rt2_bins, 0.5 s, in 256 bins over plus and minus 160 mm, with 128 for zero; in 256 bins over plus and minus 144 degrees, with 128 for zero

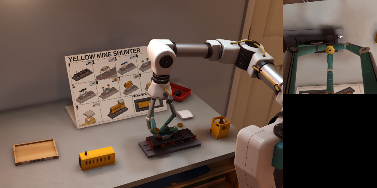R 496 58 94, -1 0 -100, 66 75 0, 20, tips 0 -17 200, 15 9 200, -14 9 199. Camera -419 768 878, 72 -50 -48, -54 -84 5

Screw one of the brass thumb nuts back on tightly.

0 128 128 128 128 128 77 247 128 128 128 128 128 128 128 127 128
